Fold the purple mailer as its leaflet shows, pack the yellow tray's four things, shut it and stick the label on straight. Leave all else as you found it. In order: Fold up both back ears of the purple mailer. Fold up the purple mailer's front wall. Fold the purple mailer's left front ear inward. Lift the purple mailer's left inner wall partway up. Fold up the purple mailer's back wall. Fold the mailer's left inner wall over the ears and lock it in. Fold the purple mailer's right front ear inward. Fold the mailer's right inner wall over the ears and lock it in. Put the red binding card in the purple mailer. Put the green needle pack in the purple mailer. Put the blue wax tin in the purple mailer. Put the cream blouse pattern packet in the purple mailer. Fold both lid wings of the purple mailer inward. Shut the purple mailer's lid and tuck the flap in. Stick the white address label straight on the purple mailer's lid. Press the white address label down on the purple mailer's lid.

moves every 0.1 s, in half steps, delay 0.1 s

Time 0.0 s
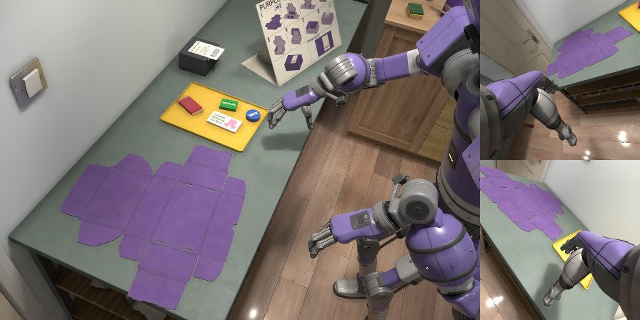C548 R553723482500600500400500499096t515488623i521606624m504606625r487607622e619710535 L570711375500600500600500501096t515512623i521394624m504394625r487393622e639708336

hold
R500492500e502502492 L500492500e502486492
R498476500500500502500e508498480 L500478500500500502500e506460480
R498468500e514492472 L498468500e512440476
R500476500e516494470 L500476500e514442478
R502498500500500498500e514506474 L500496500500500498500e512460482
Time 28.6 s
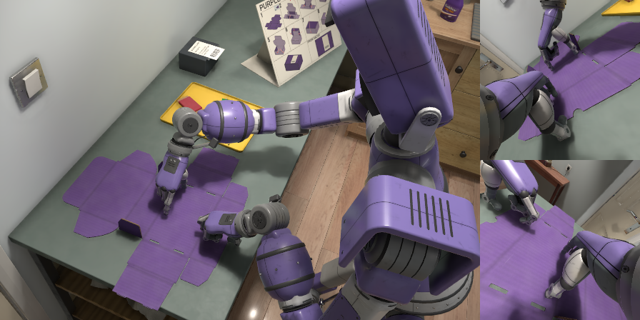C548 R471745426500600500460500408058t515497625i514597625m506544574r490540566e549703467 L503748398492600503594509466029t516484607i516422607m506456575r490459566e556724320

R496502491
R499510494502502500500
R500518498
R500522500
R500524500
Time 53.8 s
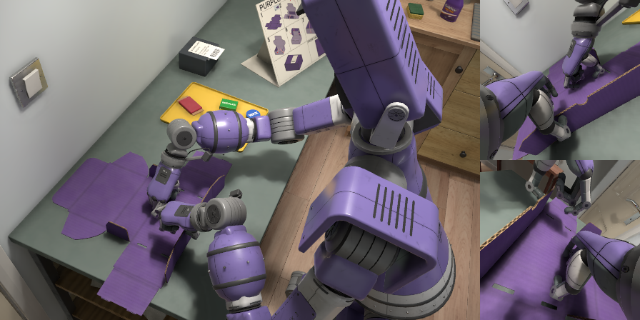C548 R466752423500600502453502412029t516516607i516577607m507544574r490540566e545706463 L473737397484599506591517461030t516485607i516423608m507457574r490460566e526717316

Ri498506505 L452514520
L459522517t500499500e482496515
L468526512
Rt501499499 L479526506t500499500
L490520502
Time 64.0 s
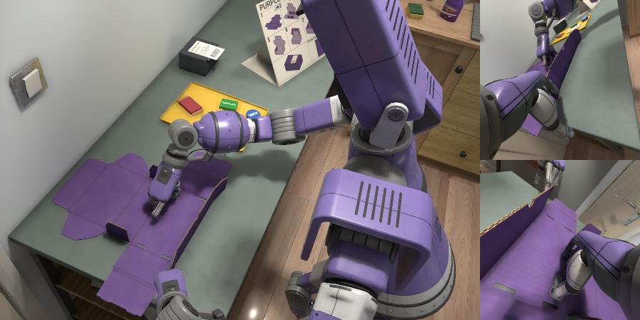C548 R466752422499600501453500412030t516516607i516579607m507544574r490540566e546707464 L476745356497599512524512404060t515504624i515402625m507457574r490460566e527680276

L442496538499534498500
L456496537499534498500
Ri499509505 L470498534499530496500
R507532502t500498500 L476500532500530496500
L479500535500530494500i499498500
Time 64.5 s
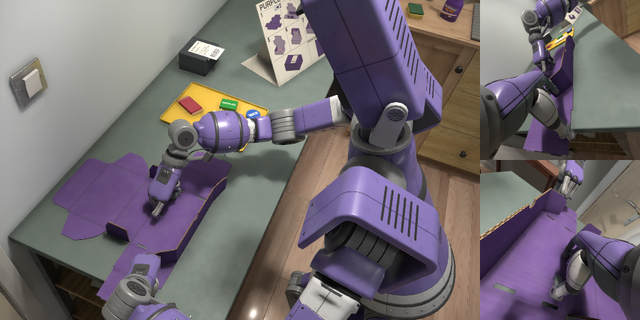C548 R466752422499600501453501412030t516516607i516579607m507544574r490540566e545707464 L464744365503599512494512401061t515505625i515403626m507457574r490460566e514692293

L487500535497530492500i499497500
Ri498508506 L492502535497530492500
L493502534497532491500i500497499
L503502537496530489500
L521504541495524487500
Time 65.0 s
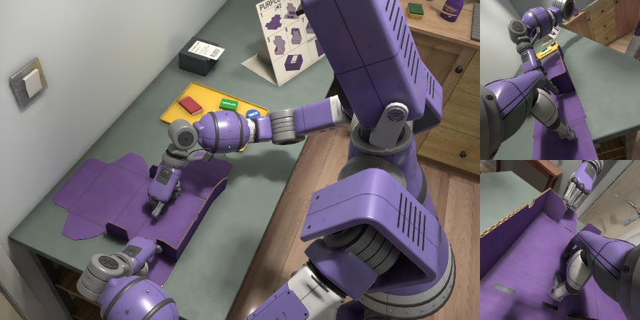C548 R466752422499600501453501412031t516515607i516578608m507544574r490540566e545707464 L462743374514599508466512407061t515505625i515403626m507457574r490460566e503694309

L541506536495514487500i500496498
L556506518495502493500i501495497
Ri499509505 L549506505499496498500
L523504500i501494496
Rt500499500
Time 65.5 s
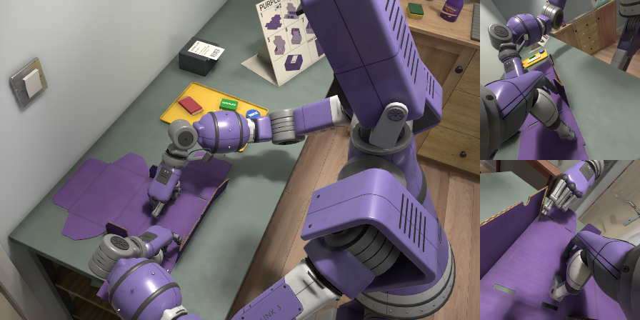C548 R466752422499600501453500412031t516515607i516578608m507544574r490540566e545707464 L473744379520598504460512409061t515505625i515402625m507457574r490460566e505697309

hold
Li500499500
Li500500501
Rt500500499 Li500501502
Li501502502
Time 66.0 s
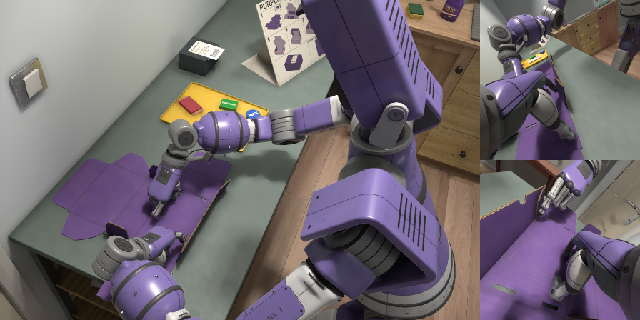C548 R466752422499600501453501412031t516516607i516578608m507544574r490540566e545707464 L474744379520598505461512409063t515505625i515398623m507457574r490460566e505697308

Li501503502
Ri499509505 Li501503501
Li500503501
Rt500499500 Li500503501
Ri499508505
hold
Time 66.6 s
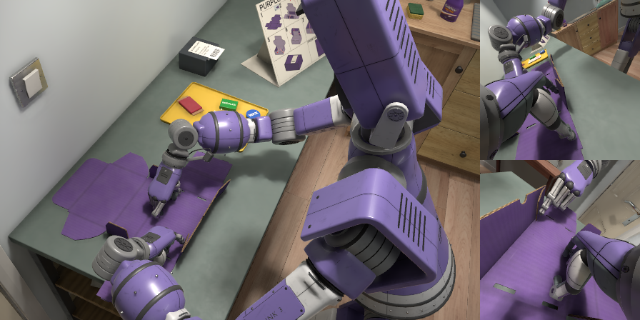C548 R466752422499600501453500412030t516516607i516579607m507544574r490540566e546707464 L474744379520598505461513409061t515505625i515401625m507457574r490460566e505697308

hold
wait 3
L482498496501494504500t500496500i500504500
L454490491503486509500t500493501i500507501r500500499
L446480479506478515500t500484502i500516502m500500497r500500497
Ri499507505 L462474465504472518500t501473500i502526500
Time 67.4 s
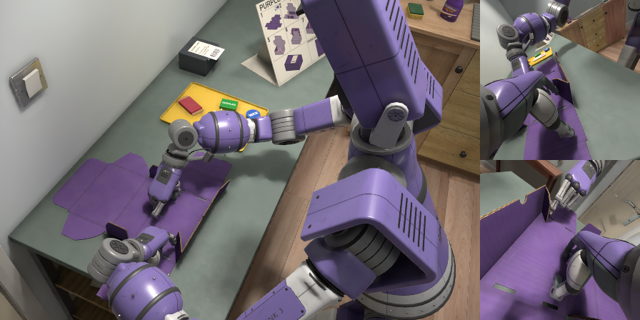C548 R466752422499600501453500412030t516516607i516578607m507544574r490540566e546707464 L466742377513599509469512406049t515498626i515410627m507456573r490460565e505695306

L484470461504468516500m500500497r500500497e532474431
L494462466503464514500t501478497i502520497m500500497r500500497
L504456482503466508500t499517498i498482498m500500503r500500503
L512452493501464502500t499519496i498483490
L511460500500472500500t499513490i499490483r500500504
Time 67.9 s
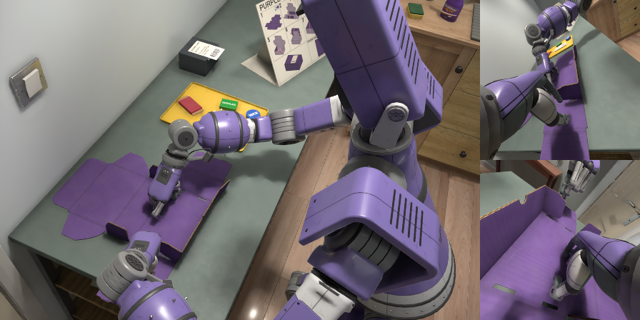C548 R466752422499600501453500412030t516516607i516578607m507544574r490540566e546707464 L466731371500599512499512401034t515487624i515419624m507457573r490460565e514688289

L505482502502486499500t501497483i501503484
Lt501489491i500503499
Lt500486496i501511498m500500497r500500497
Lt499500497i500500499m500500501r500500501
Lt500499499i501504496m500500499r500500499
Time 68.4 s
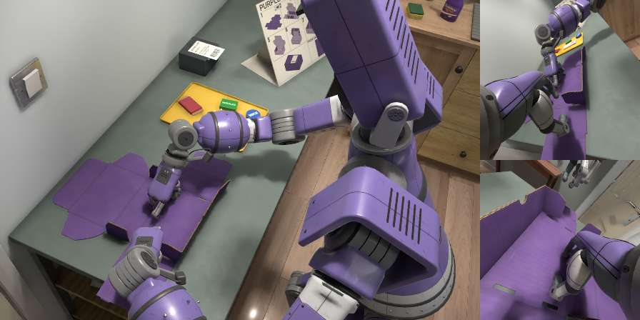C548 R466752422499600501453500412030t516516607i516578607m507544574r490540566e545707464 L467728371499599513505513401020t516478611i516428610m507456572r490460564e515686287

Lt500507498i499494498m500500502r500500502
L509496518497496499500t500504497i500497498
L531488548495486498500
L550486571494478500500t500501498
L556488577494474500500i500499500
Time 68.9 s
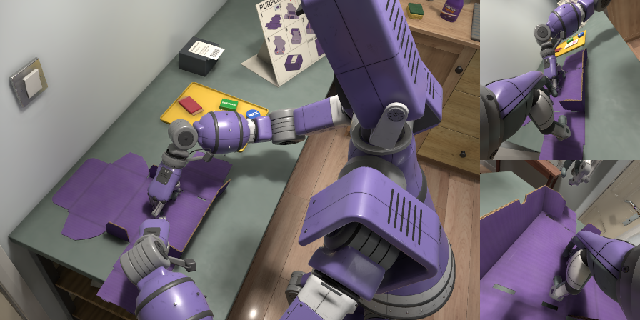C548 R466752422499600501453501412030t516516607i516578607m507544574r490540566e546707464 L471727378499599510512510401029t516484607i516423607m507457574r490460566e514687288

Rt500500499 L557510562500472500500
Rt500500499 L559544538506470500500
Rt499500500 L538564522509470501500
Rt500499500 L501566521507474502500
L470548524505482502500
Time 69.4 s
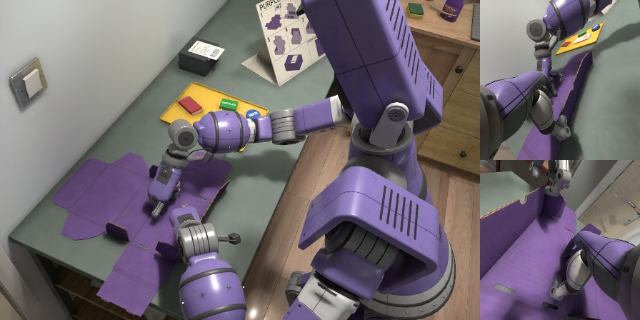C548 R466752422499600501453500412030t516516607i516578607m507544574r490540566e546707464 L484736391495599512539513409029t516484607i516422608m507456574r490460566e520699293

L453514524
L464478513496506500500
L490454497490522497500
L495448476490532497500
L475454462492536496500
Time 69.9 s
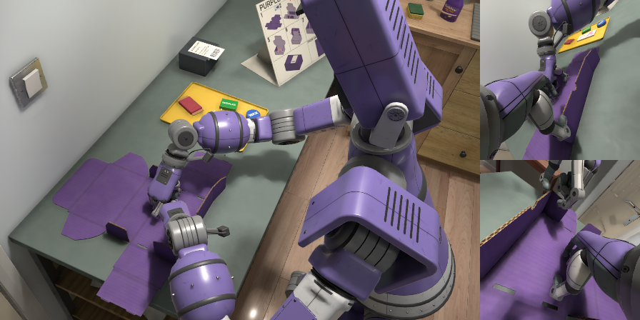C548 R466752422499600501453500412030t516516607i516578607m507544574r490540566e546707464 L478731391497600509529509405029t516484607i516422608m507456574r490460566e513696296

L452472451497538497500t500495500i500505500
L440490447501538497500
L432502442504536499500i501505500
L431510440506536500500t501497500i501504500
L431518440506536500500
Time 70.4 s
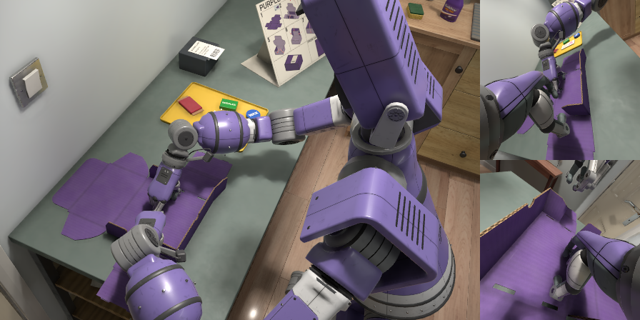C548 R466752422499600501453500412030t516516607i516578607m507544574r490540566e546707464 L464728377501599510496510401021t516479607i517428608m507456574r490460566e508688295

L430528436506536500500i500502500
L437540434506530500500i499500500
L448556434504518500500t500499499i500504499m500500499r500500499
L458572432504510499500i500501500m499500500r500500499
L465578434504504499500t500499500i500499500r501500500
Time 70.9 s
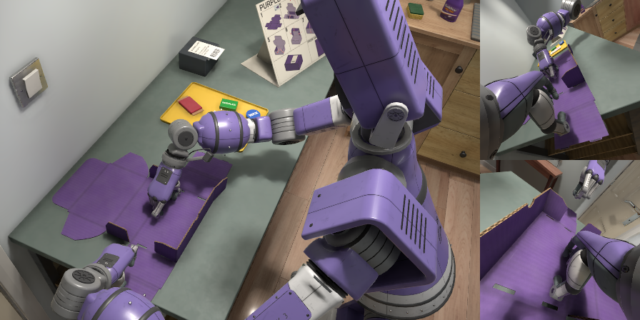C548 R466752422499600501453500412030t516516607i516578607m507544574r490540566e546707464 L450737362504599515475516404018t517477606i517431607m507456574r490460566e504689301

L475564449m500500501r500500501
L487532477i500499500
L496510495
hold
hold
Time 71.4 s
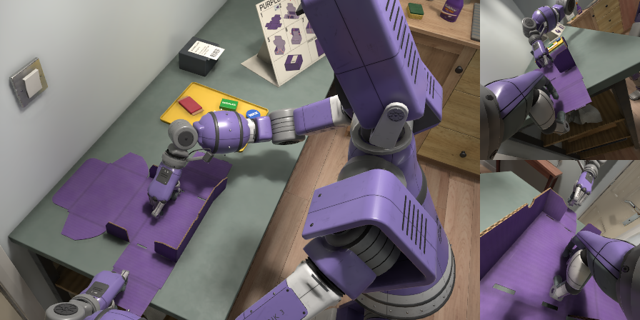C548 R466752422499600501453500412030t516516607i516578607m507544574r490540566e545707464 L446747353505598517474518405018t517476607i517430607m506457575r490460567e502691305

L496512501502500499500
L496520501506500498500
L499522503508498497500
L499520503506498498500
L500514504504500499500
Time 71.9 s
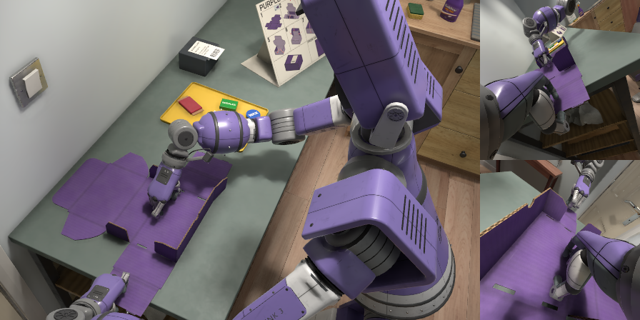C548 R466752422499600501453500412030t516516607i516578607m507544574r490540566e545707464 L447751354506598521475522406018t517476607i517430607m506457575r490460567e502693307

L501506508
L502502510
R507532502 L502500510
L500492506
L500482506
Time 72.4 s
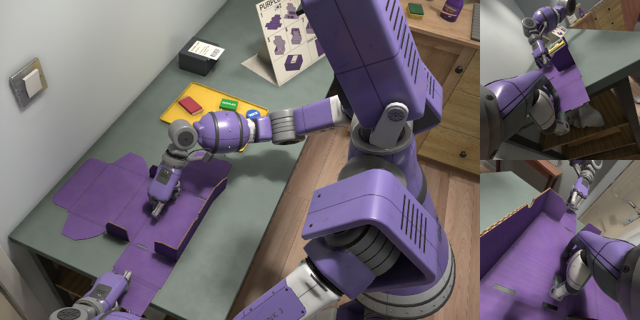C548 R466752422499600501453500412030t516516607i516578607m507544574r490540566e545707464 L447752356506597522475523406018t517477607i517430607m506457575r490460567e503694308

L502472510504500499500
L503464514508500497500
L505458519512500498500t500499499
Ri499508504 L509458524513500495500
L512460532511502496500
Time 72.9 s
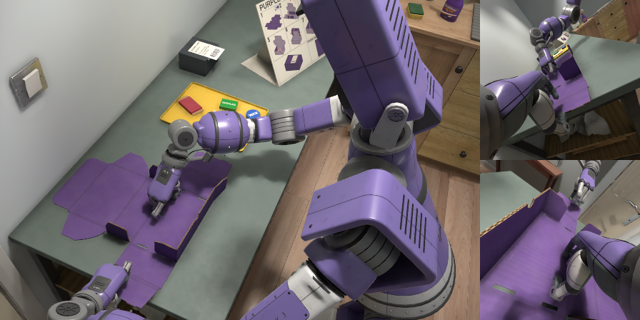C548 R466752422499600501453501412030t516516607i516578607m507544574r490540566e545707464 L448742358507596527475528407019t517478607i517430607m506457575r490460567e504692305

L514468538
L513480540498500501500t501498499
L513494540492500501500t500501499i499498500e500496496
L512510534488500502500
Rt500499501i499507505 L507514525486500503500t500503500i500497500
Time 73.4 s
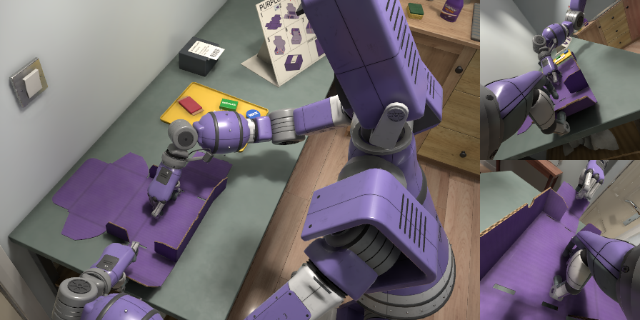C548 R466752422500600501453501412030t516516607i516578607m507544574r490540566e545707464 L452736367507596526475527407020t517477605i517429607m506456575r490460567e504692303

R507532502 L506496521484500504500t499504500i499496500
L505474524482500504500t499504501
L513460540481500505500t498506501i499496500
L519452559481500505500t499505501
L525458568481500505500i500498500
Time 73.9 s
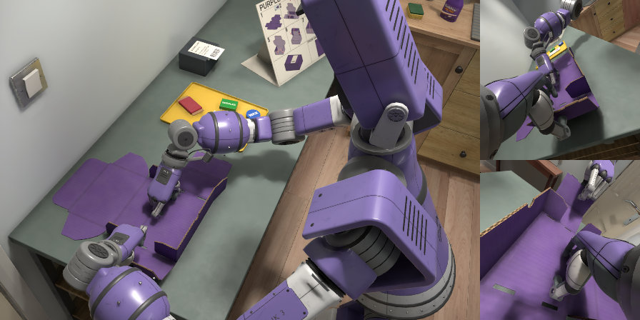C548 R466752422500600501453501412030t516516607i516578607m507544574r490540566e545707464 L455731375503599510474510404029t516484607i516423607m506457575r490460567e502690304

L526470569481500505500
L527484569482500504500t500500499
L523494562484500504500
L511502536490500502500t500499499
L503504514r500500499
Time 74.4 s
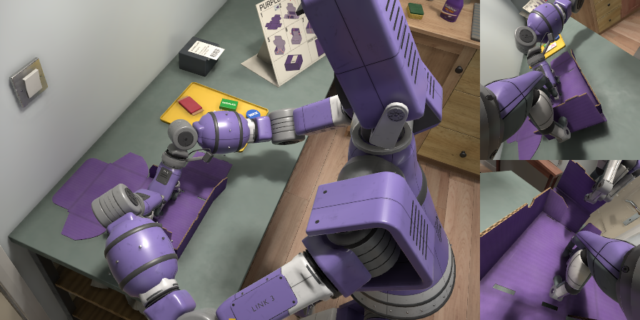C548 R466752422500600501453501412030t516516607i516578607m507544574r490540566e545707464 L462725391498600494474493404032t516486607i516422607m506456575r490459567e496688313

Lt500498499
Rt500499500i499508506 L493502494504500499500r500501499
L479492459514496497500t500498499
L460482421523492494500t500498499
L454476404527488492500
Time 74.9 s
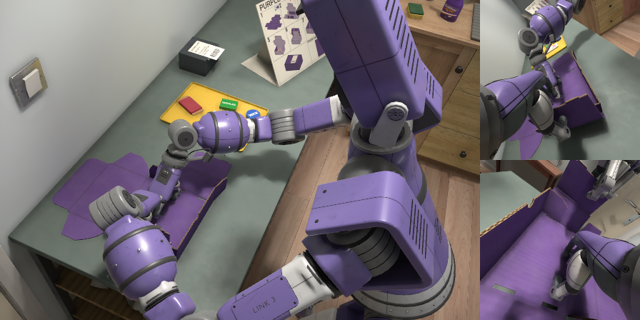C548 R466752422499600501453501412030t516516607i516578607m507544574r490540566e545707464 L459723384500600501476501403030t516484607i516422607m506456575r490460566e498687308

L455474408528486494500t500499499
Rt499500500 L457466418528482494500
L461460429526480495500t500501500e525480452
L475472454516486498500
L491492486
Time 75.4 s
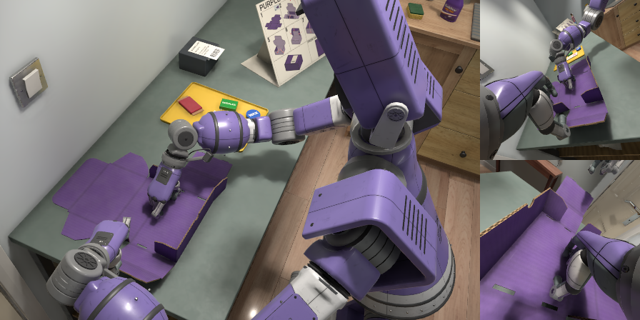C548 R466752422499600501453501412030t516516607i516578607m507544574r490540566e545707464 L449713365502597524491524403029t516483607i516422607m506456575r490460566e505683295

Ri499509505
Rt500501500
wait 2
Lt500501501i500499502
Lt501504508i500493510m499499511
L496502500t503513515i502483516m498487533
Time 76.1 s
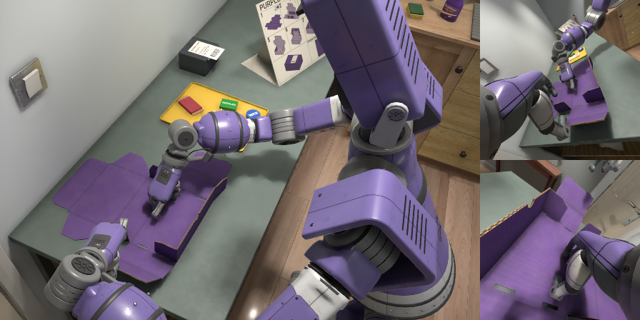C548 R466752422499600501453500412030t516517607i516578607m507544574r490540566e545707464 L449713365502597524491524403030t516484607i516422608m506456575r490460566e505683294

Rt499499500 Lt499522515i504475513m499456547
Lt499522508i506482506m501443537
Li506492501m502452516
Lt499505499i504499500m502477501
Lt499503499m500491499
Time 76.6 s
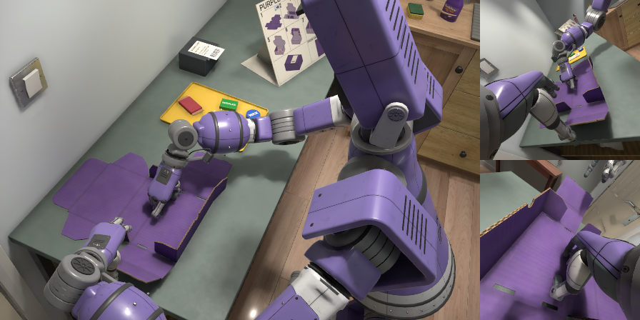C548 R466752422499600501453500412030t516516607i516578607m507544574r490540566e545707464 L449713365502597524491524403096t516509624i522395624m506403626r490460566e505683295

hold
hold
Lm500499500
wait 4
Ri499509505
R507530502
R507514502
R507490502 L500502504t500492502i500502501m500503500
R504454500t501500500 L511504541493492498500t500490502i500505501m500508500
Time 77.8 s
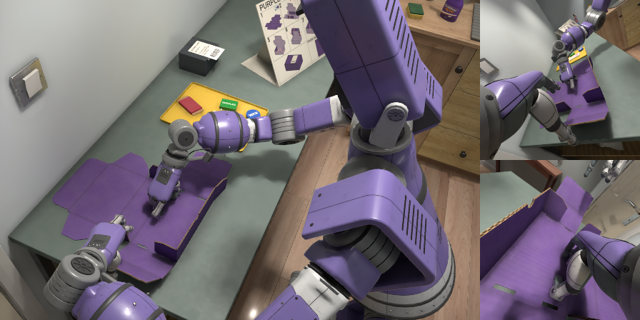C548 R467751422501600501453501412031t515516607i515580609m507544574r490540566e546707464 L449714365502597524491524403096t515512623i524395624m506394625r490460566e505683295

R500422504t501502500i501500500 L526508582487484499500m500505500
R489414523505498509500t502507500i502487497 L537510606485480499500t500496500i500505500m500505500
R480434546506494517500i502484496 L538512610483480500500i500505500m500504500
R470464562509492524500t501504499i501487497 L535512607483480500500t500495501i500503501
R461484574511492530500 L533514607485480499500t499500500i500501500
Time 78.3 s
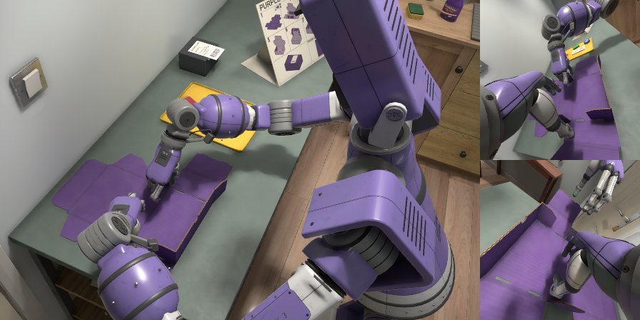C548 R464734429492600506455502411022t517522607i517572609m507544574r490540566e544701471 L456716387500599511506511401084t515502624i523403626m506403625r490460566e500686304

R460496583512492532500 L533530601487480499500t500501500
R463496580512492532500t500501500i500499500 L529550590487482499500i500501499
R474498552508494521500 L519576559491488499500
R490502519503498508500t499500500i500499499 L510596528496494500500
Rt500503499i501495498m500500499r500501499 L505608507
